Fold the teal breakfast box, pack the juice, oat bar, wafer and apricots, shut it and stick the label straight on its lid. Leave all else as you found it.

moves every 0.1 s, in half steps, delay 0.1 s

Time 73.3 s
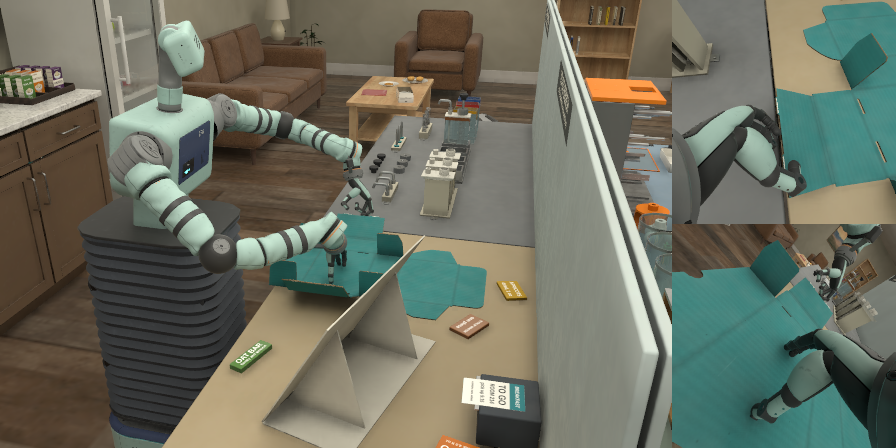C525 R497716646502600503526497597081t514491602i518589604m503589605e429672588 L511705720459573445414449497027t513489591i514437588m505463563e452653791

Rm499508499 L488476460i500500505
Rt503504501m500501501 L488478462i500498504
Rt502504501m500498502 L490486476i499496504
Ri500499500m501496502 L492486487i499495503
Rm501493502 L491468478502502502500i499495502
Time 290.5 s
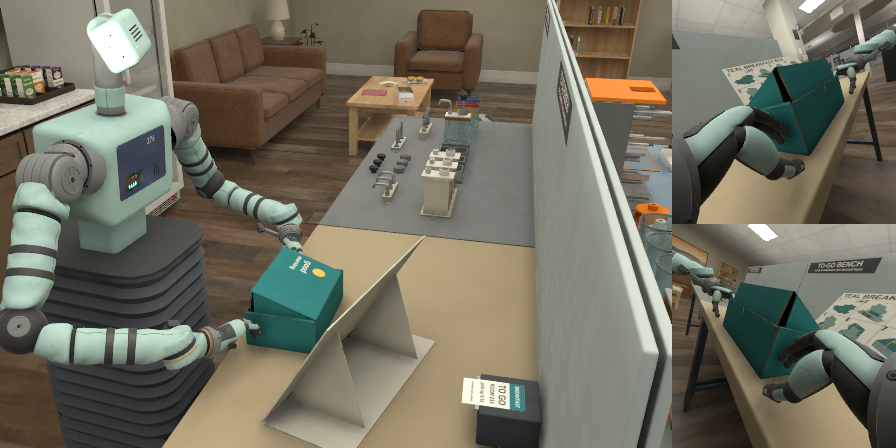C525 R444711558517577562583454533036t513515605i518565606m503564605e350670508 L464710632483576438446545571036t513484604i518435605m504437605e401677715

R499474480 L510480524
R498460473t500497500i501506500m500503500 L514456537i500498500
R499450484i499498500 L514428541i499504500
R499444496t500495500i498498500m500505500 L512412538504500499500i499506500
R498442498 L513408536510498498500
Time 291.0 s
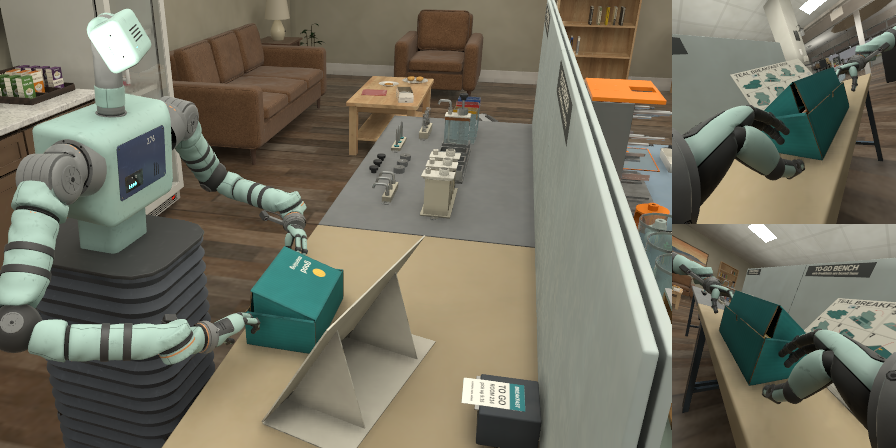C525 R444703554517577562582454533043t513513605i519572606m503566605e349666503 L468701639483577438446545571038t513484604i518432605m504437605e403672721

R498442498t500494500i499502500m500505500 L513416532516496499500
R498442498t500496500 L515434523525494496500
R498444500500498500500t500495500i500504500m500505500 L516450515531492495500
R498446502498498500500t500496500 L515460508533492495500
R501452508496500497500t500495500i500505500m500505500 L515468506533490495500
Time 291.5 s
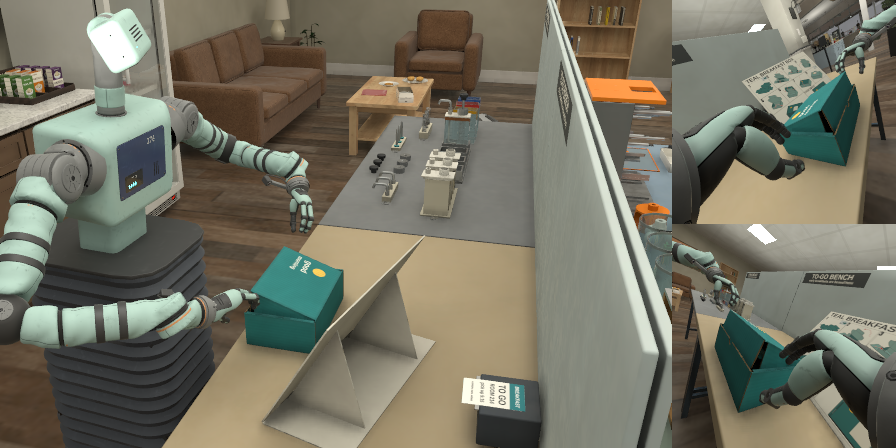C525 R444688553517577562582455534052t512507605i518572606m503572605e350656496 L472682647489588454444532576035t513485604i518436605m504437605e412653735

R503460517492500497500t500496500 L514472504533490495500
R506470529486498498500t500495500i500505500m500505500e536456477 L514472504533490495500
R510484540480498497500 L515472506533490493500
R512492551474498496500t500495500i500505500m500505500 L515472506531492495500
R513498561470496495500 L514474504531492495500
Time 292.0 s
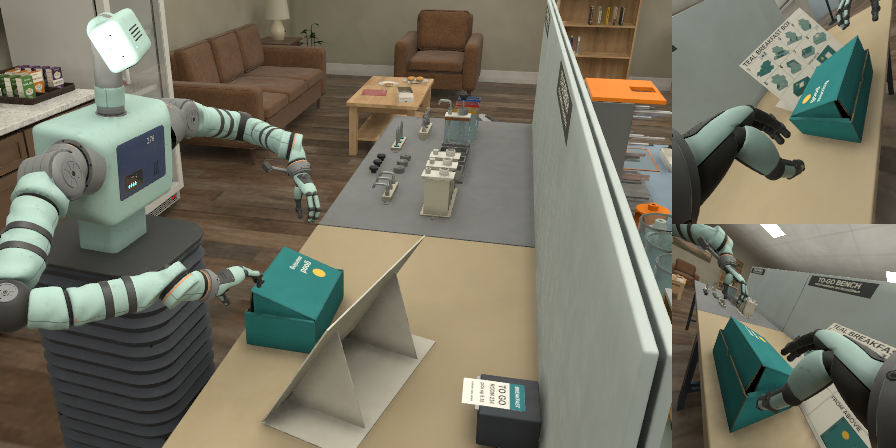C525 R446679559518583553581457540066t512500605i518579606m503579605e357646490 L477675649497599484438511578035t513485604i518436605m504437605e425637736

R514502565469496493500t500495500i500505500m500505500 L510480504523494495500
R516502565469498493500 L502488502510496498500
R516502565467500493500t500495499i500504499m500505500
R516502567467498493500
R514508563469498493500t500496499i500504499m500505500
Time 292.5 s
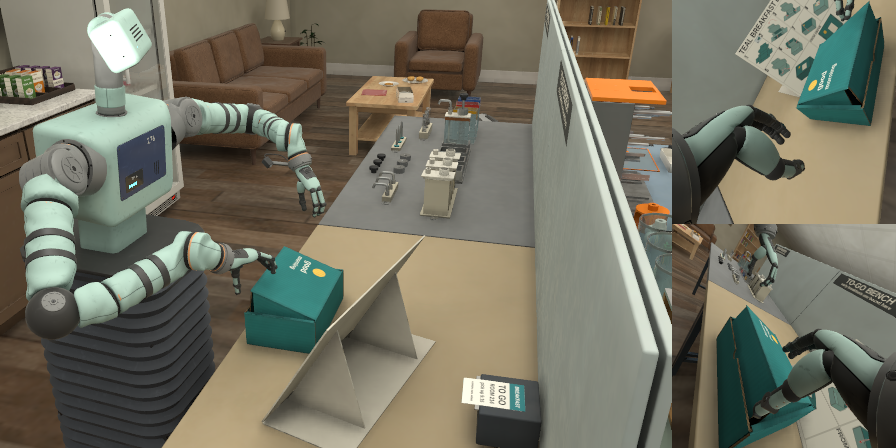C525 R451681576521594527578467553079t512493604i518586605m503585605e373656498 L479671650500600501434500575035t513485604i518436605m504437605e432632734

R512516554472498496500
R506524539480498499500i500503499
R497532518490500502500
R491532505491502509500
R488528502487502516500
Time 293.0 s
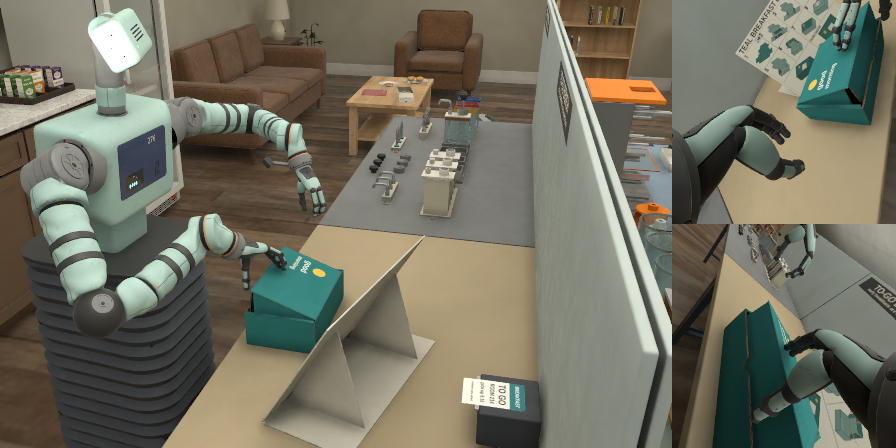C525 R454687588523597506577478560081t512490603i518590604m503590605e386663510 L480672651500600500434500575035t513485604i518436605m504437605e432632734

R490520502488500514500
R496508501495500507500i500498501
hold
hold
hold
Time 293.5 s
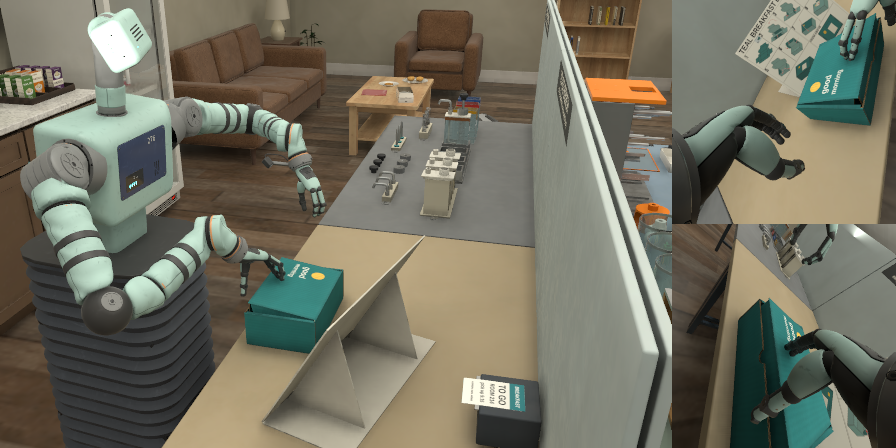C525 R453692588514599500579489561081t512489603i518590604m503590605e389663512 L480671650500600500434500575035t513485604i518436605m504437605e432632734

hold
R496498497i500498501 L496496497
R497498495
hold
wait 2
R498500500498500502500i501498501
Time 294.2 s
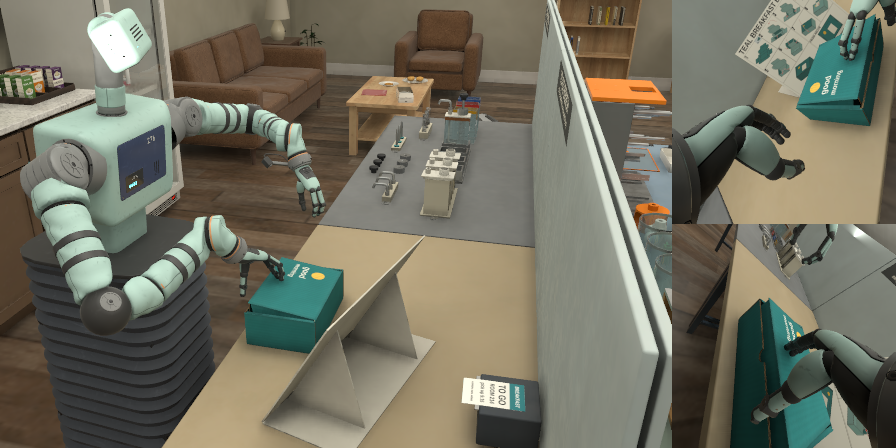C525 R452692588514599500579489561081t512489603i518589604m503590605e389663512 L479671650500600500434500575035t513485604i518436605m504437605e432632734

R498504500495500505500
R496508501495502507500
R496510501495502507500
R498510500495500507500
R498510500495500507500i500499500
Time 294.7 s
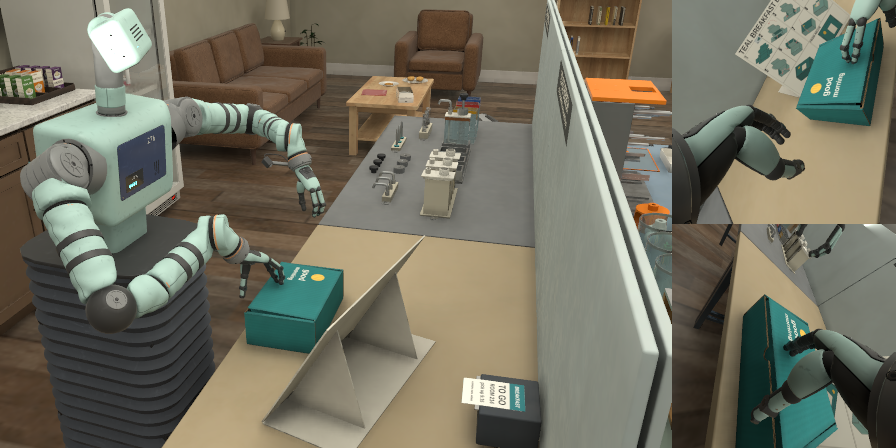C525 R452694588509600496580496560081t512489603i518588605m503590605e391663513 L479671650500600500434500575035t513485604i518436605m504437605e432632734

R496506499495500505500i499500500m500499500
R496502499i499502499
R498500500m501498500
Ri500503499
R498498500500500502500
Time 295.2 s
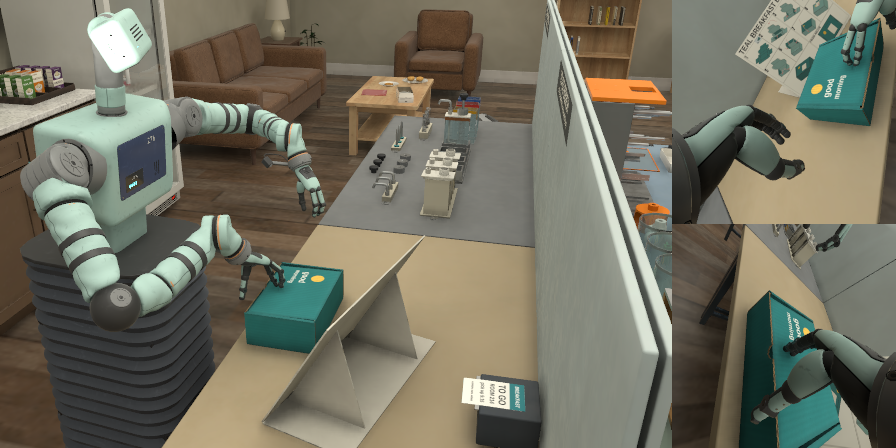C525 R452696588506600493580500560081t512489603i518586605m503591605e392662514 L479671650500600500434500575035t513485604i518436605m504437605e432632734

Ri500504499m501498501
Ri500501500
R496490497m501497501
R497466493500502500500
R500448476503506496500t501502501i500499501m500499500
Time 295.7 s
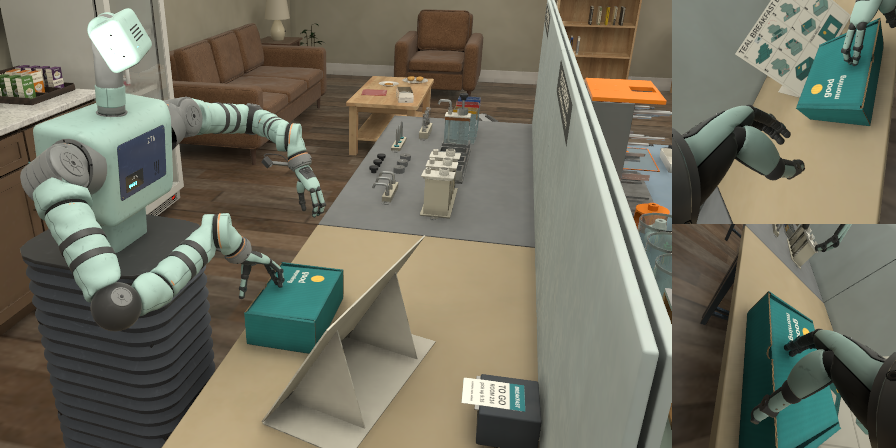C525 R452694588505600493580500560081t512489603i518589604m504588606e393662514 L479671650500600500434500575035t513485604i518436605m504437605e432632734

R502456436506512489500t501508502i500495502m499498500
R504470399509518483500t500503501i500495501m499497500
R502476385511520480500t500503501i500499501m500499500
R502480383511522480500t500508502i500496501m500497500e401482444
R504482383511522480500t500503500i500497500e404480455
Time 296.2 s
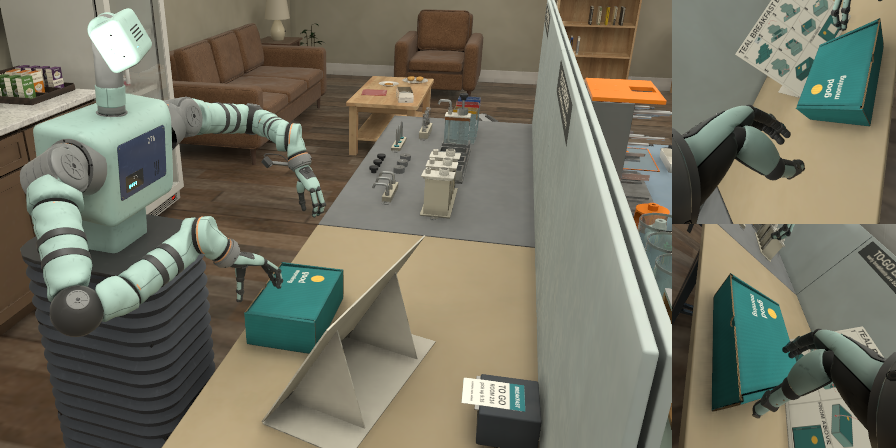C525 R453685566518598499587485548078t513494605i518585605m503586606e380656501 L479671650500600500434500575035t513485604i518436605m504437605e432632734

R504482383511522480500t500502500i500496500m500496500
R504482383509522479500i500498499m500496500
R504482385509524479500t500501499i500497500m500496500
R500484385511524480500i500496500m500496500
R496488382512524478500t500503500i500496500m500496500
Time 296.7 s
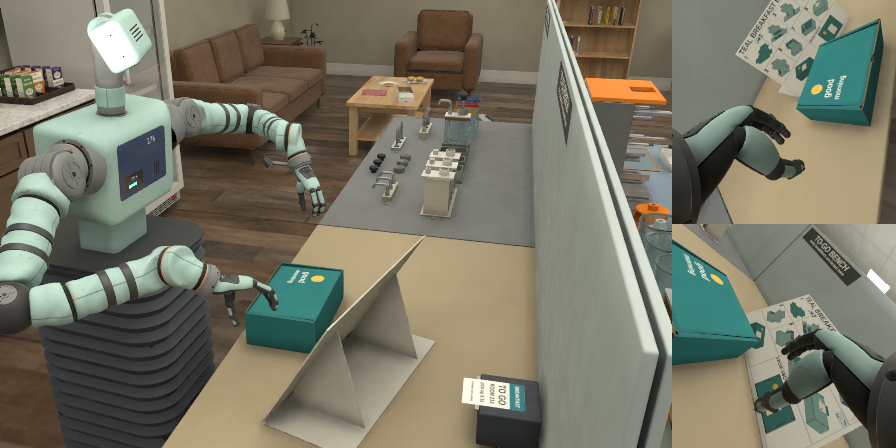C525 R455680534536593503590464526068t513499605i517579606m503580606e356648491 L479671650500600500434500575035t513485604i518436605m504437605e432632734

R492492381512526476500t500504500i500497500m500496500
R488496383512528474500t500504500i500496500m500495500
R484500384513530472500i500496500m500495500
R477504385515532472500t500503500i500496500m500495500
R471510386515534470500t500504500i500496500m500495500
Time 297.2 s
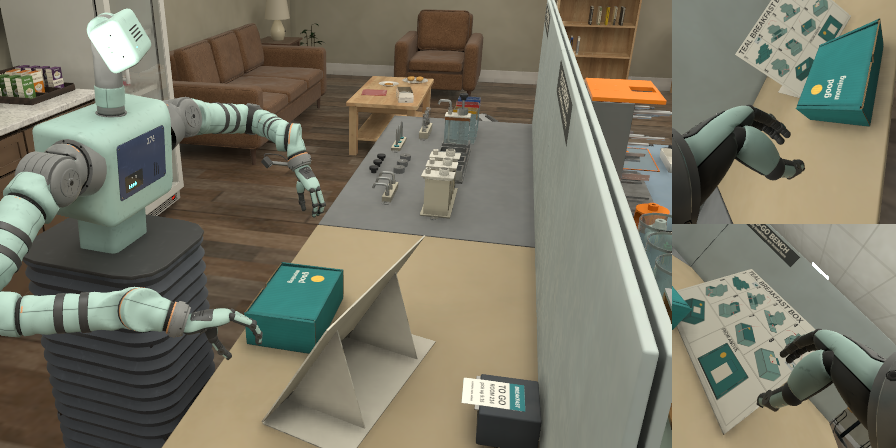C525 R452678502558582503582443498057t513504605i517573606m504573606e337647493 L479671650500600500434500575035t513485604i518436605m504437605e432632734

R469514388515534470500i500496500m500495500
R467516388515534470500t500504500i500496500
R467516390515536468500t500503500i500496500m500495500
R464516391517536468500t500504500i500496500
R464516391517536470500t500504500i500495500m500495500
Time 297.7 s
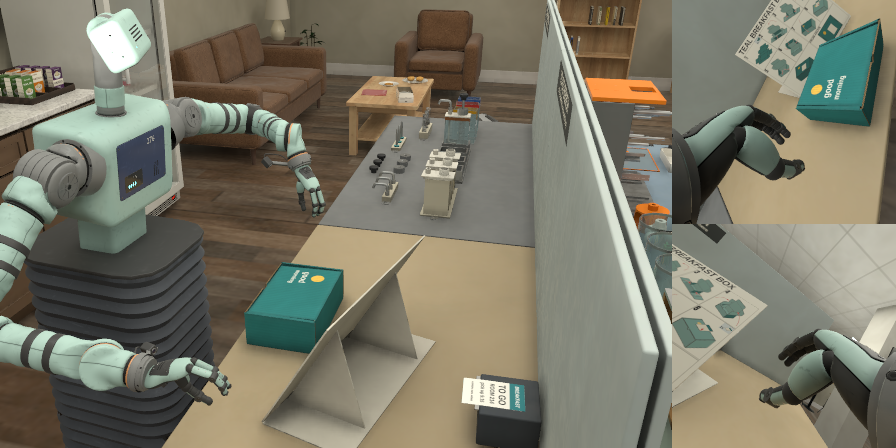C525 R444681472578562493557425466045t513509605i517567606m504566606e329660504 L479671650500600500434500575035t513485604i518436605m504437605e432632734

R467518390517536470500t500504500
R469516398515534472500t500504500i500496500m500497500
R471514412512530476500t500504500
R478512436511524481500t500505500
R489506468505514491500t500503499i500497499m500498499
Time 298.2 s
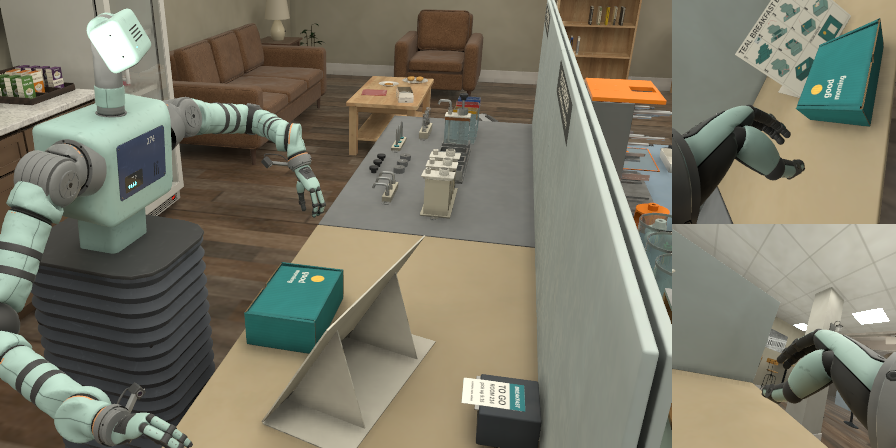C525 R437684444587543477524421443034t513514605i517561606m504562606e336669510 L479671650500600500434500575035t513485604i518436605m504437605e433632734

Rt500503500i501500500m500499500
Ri500501500
hold
hold
hold
R500496502
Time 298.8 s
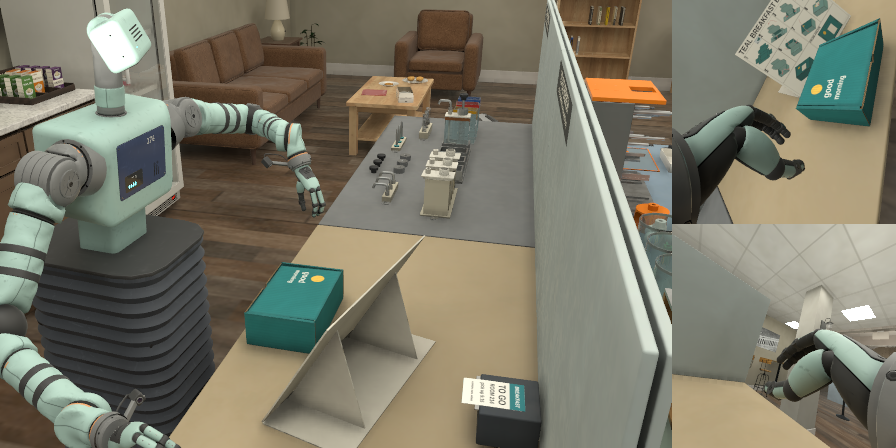C525 R436685442587542474520422441030t513518605i517561605m504561606e338671511 L479671650500600500434500575035t513485604i518436605m504437605e432632734

hold
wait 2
B499497504
B498491511
R496498497500500498500 B497483520
B495475530
